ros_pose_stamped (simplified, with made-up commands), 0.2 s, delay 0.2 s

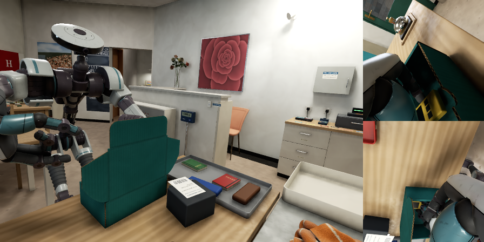R 813 -294 1084, 24 93 -28, -42 -16 -89, 37, tips 22 18 153, 21 98 154, 8 54 93. L 746 -139 858, 44 1 -90, -1 100 0, 24, tips 22 -27 153, 22 -87 155, 9 -56 78. Camera 1272 -435 1238, -64 74 -20, 74 67 7
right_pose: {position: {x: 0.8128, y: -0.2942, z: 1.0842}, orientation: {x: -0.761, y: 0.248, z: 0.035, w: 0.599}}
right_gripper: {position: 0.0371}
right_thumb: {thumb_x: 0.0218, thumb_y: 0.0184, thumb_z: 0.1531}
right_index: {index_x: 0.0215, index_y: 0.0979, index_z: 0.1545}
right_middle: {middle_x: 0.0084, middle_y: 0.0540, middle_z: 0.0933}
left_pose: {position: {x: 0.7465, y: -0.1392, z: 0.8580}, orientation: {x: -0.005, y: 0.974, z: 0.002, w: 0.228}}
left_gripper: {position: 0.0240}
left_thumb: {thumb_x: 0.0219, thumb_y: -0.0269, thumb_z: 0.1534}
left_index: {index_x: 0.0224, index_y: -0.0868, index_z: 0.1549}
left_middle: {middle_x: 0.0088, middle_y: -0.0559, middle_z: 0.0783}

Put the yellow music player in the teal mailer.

right_pose: {position: {x: 0.8127, y: -0.2942, z: 1.0843}, orientation: {x: -0.761, y: 0.248, z: 0.035, w: 0.599}}
right_gripper: {position: 0.0379}
right_thumb: {thumb_x: 0.0218, thumb_y: 0.0183, thumb_z: 0.1531}
right_index: {index_x: 0.0215, index_y: 0.0981, index_z: 0.1545}
right_middle: {middle_x: 0.0084, middle_y: 0.0541, middle_z: 0.0934}
left_pose: {position: {x: 0.7469, y: -0.1396, z: 0.8452}, orientation: {x: -0.005, y: 0.973, z: 0.001, w: 0.229}}
left_gripper: {position: 0.0255}
left_thumb: {thumb_x: 0.0218, thumb_y: -0.0258, thumb_z: 0.1534}
left_index: {index_x: 0.0223, index_y: -0.0878, index_z: 0.1549}
left_middle: {middle_x: 0.0091, middle_y: -0.0564, middle_z: 0.0787}
